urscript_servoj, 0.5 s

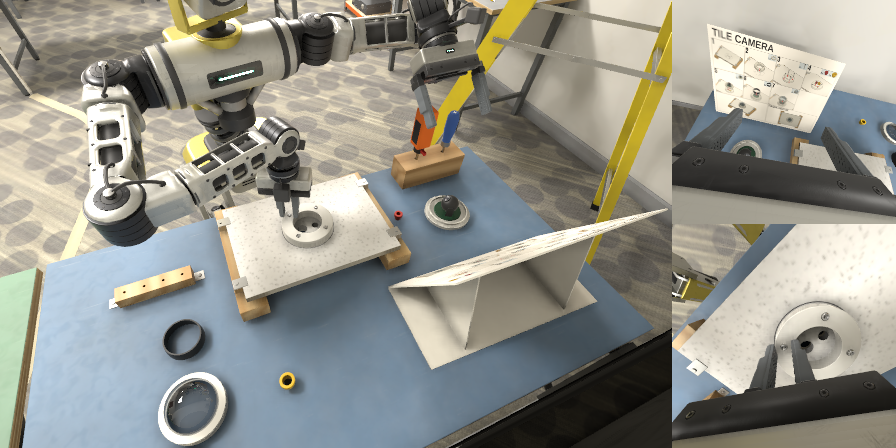R joints 81 16 -90 118 -99 92 -41, 297 1 93, 0 -1 -100, 59 80 -1, 21. L joints 73 78 -41 127 76 -78 -142, 453 298 338, 75 -13 -64, -17 -99 0, 110. Torso joints 408. Base. Camera 814 -197 705, -54 34 -77, 53 85 1
servoj([1.4188, 0.2747, -1.5775, 2.0587, -1.7195, 1.6021, -0.7224]) # right
rq_move(207) # right
servoj([1.2731, 1.3682, -0.7186, 2.2194, 1.3317, -1.3589, -2.4870]) # left
rq_move(0) # left
set_torso([0.408])
set_base([0.000, 0.000, 0.0000])

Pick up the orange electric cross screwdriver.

servoj([1.4462, 0.3842, -1.4656, 2.0906, -1.5970, 1.6116, -0.6298]) # right
servoj([1.3434, 1.3177, -0.7285, 2.2474, 1.3114, -1.6373, -2.2703]) # left
rq_move(37) # left
set_base([0.000, 0.000, 0.0002])
